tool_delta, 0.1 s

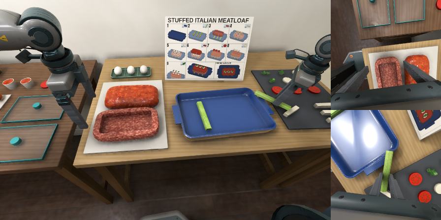R 484 490 471, -10 99 7, 57 0 82, 24. L -264 403 348, 0 100 0, -11 0 99, 128. Base. Head -9 49. Camera 545, 0 76 65, 100 0 0

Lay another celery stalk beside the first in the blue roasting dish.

R505500472500487500498 L500500500 B500500500
